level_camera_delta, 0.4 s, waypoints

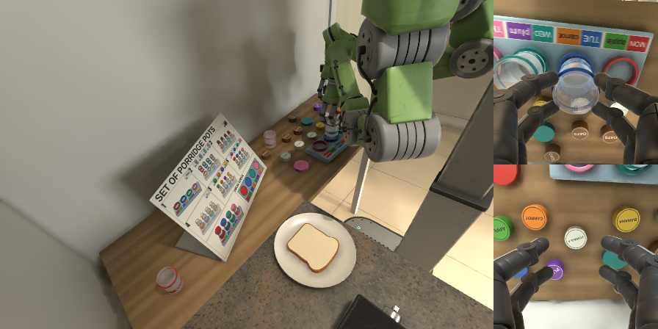R 299 547 1009, 0 100 0, -72 0 -70, 54, tips 19 -35 146, 18 35 147, -18 34 146, -18 -35 146. L 262 551 813, 0 100 0, -71 0 -70, 36, tips 18 26 146, 18 -26 146, -18 -26 147, -18 26 146. Base. Camera 673, -12 67 74, 98 17 0

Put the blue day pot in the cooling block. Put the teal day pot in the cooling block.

R501501500501500500501t500500500i500500500m500500500r500500500 L500520500500501499498t500500500i500500500m500500500r500500500 B500500500
